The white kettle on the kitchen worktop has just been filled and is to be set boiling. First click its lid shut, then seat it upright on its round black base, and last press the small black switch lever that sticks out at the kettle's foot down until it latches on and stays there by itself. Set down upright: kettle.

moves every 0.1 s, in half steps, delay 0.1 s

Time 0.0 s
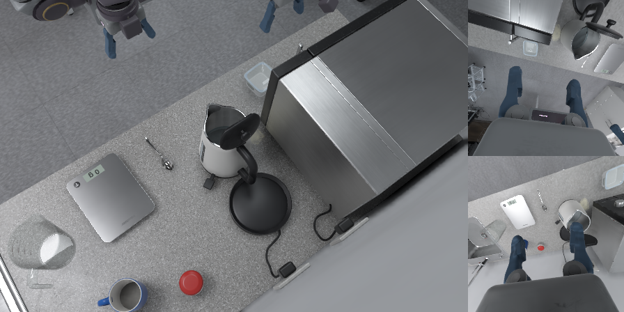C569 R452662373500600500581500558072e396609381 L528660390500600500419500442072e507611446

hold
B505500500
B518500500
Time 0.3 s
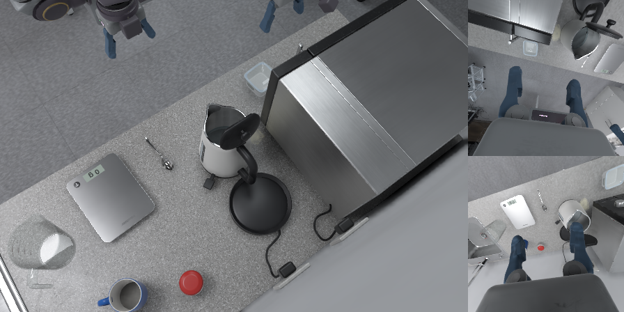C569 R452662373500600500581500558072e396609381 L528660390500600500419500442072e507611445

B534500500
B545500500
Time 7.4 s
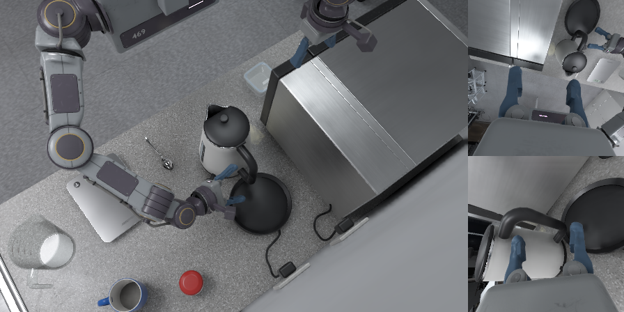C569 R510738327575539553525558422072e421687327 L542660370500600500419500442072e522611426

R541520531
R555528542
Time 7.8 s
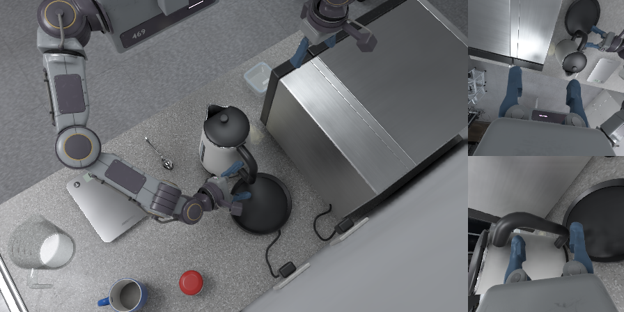C569 R517741331575539553525558422072e427690329 L542660370500600500419500442072e522611425

R541522527500502500460
R527514519500502500460
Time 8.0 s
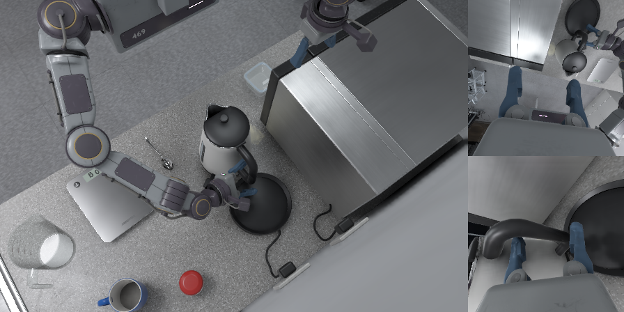C569 R520743334575539554526558422067e430691330 L542660370500600500419500442072e522611425

R514508510500500500460
R504502502500500500460
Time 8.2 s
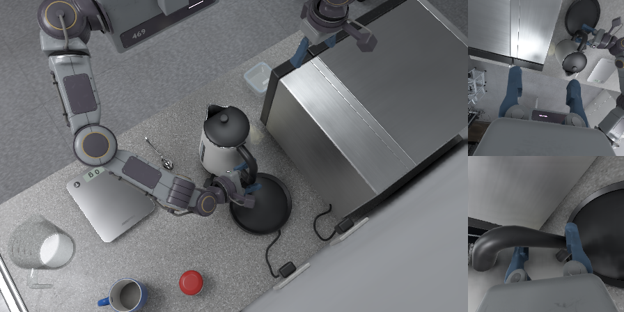C569 R523744336575539553525558423050e432692331 L542660370500600500419500442072e522611425

R502502498500500500460
R500500500500500502490
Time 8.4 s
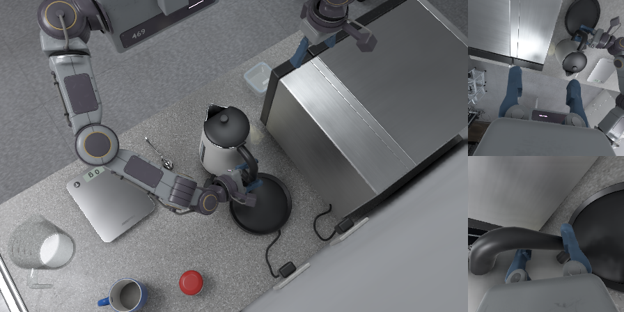C569 R523744336575539553526557422045e432692331 L542660370500600500419500442072e522611426

R500500500502500502490
R498500502504500502490
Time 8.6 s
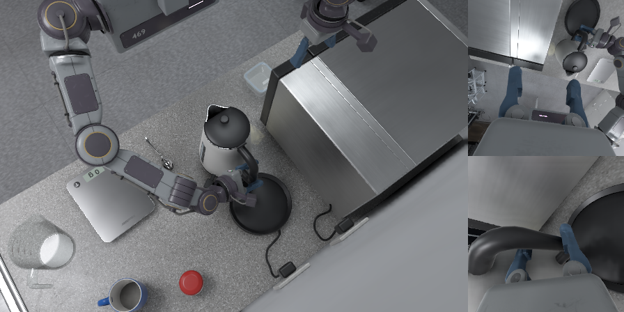C569 R523745336575539553526556421042e432692331 L542660370500600500419500442072e522611425

R498500500504500502490
R500500500504500504490
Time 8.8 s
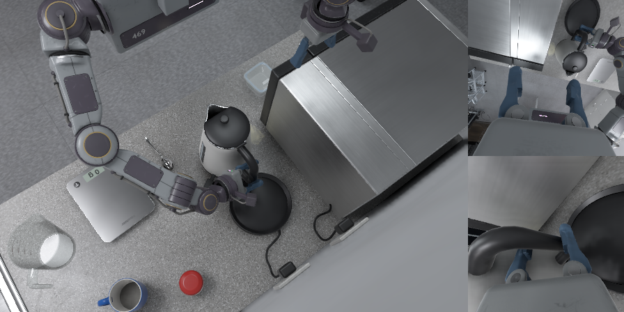C569 R523745336576539553526556421042e432692331 L542660370500600500419500442072e522611426

hold
R500500502506500504500
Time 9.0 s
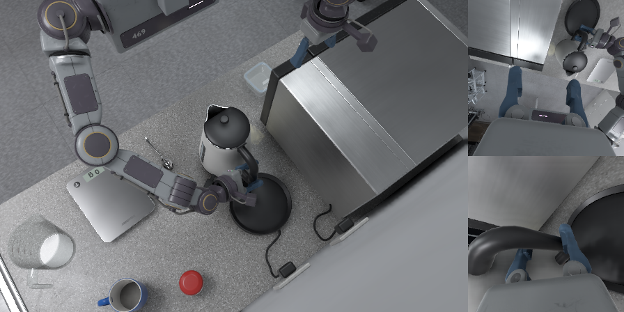C569 R523745336576539552526556421041e432692331 L542660370500600500419500442072e522611426

hold
R498498502
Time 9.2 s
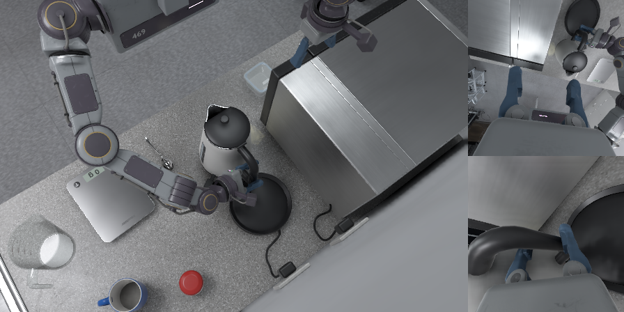C569 R523745336576539552526556421041e432692331 L542660370500600500419500442072e522611426

hold
hold
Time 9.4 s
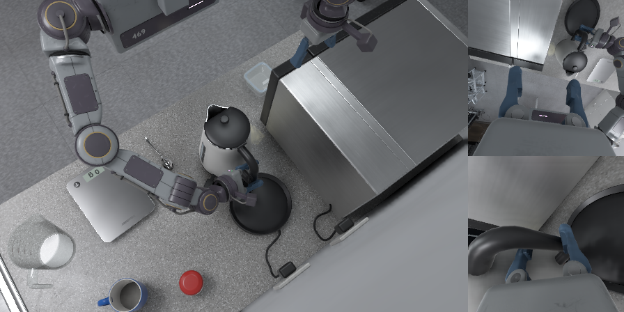C569 R523745336576539552526556421041e432692331 L542660370500600500419500442072e522611426

R496476498506504504500
R496452492506508504500
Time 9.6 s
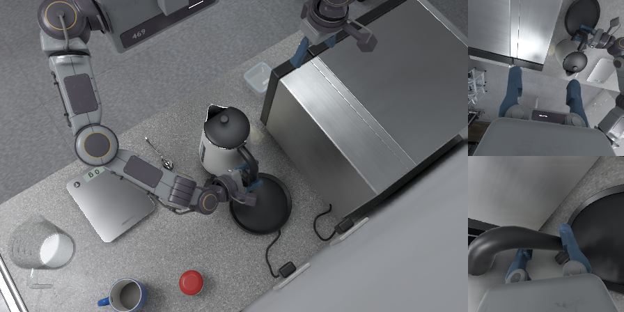C569 R523745336576539552526555421041e431692330 L542660370500600500419500442072e522611426

R495430480508512504500
R495424468510516504500
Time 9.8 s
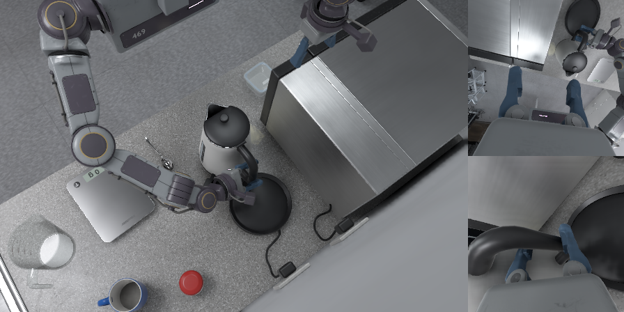C569 R523741335577540549523555420041e428690329 L542660370500600500419500442072e522611426

R494436458508524504500
R492454450508532502500e456498492
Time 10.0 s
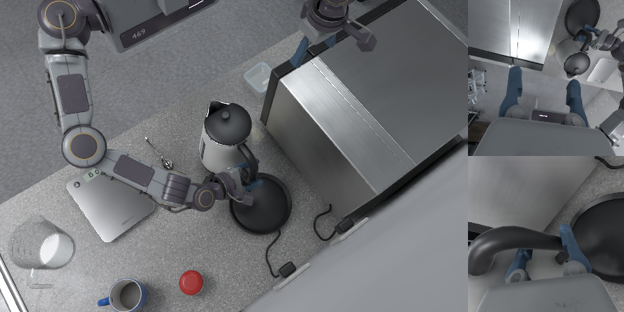C569 R522736333580539546519555419041e424688328 L542660370500600500419500442072e522611426

R492472440508538502500
R492486434508542502500
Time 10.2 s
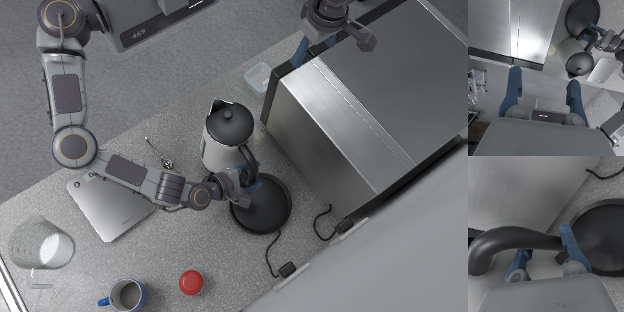C569 R522732328584539538512555417041e420688327 L542660370500600500419500442072e522611425

R492492432508544502500
R493494430510544502500
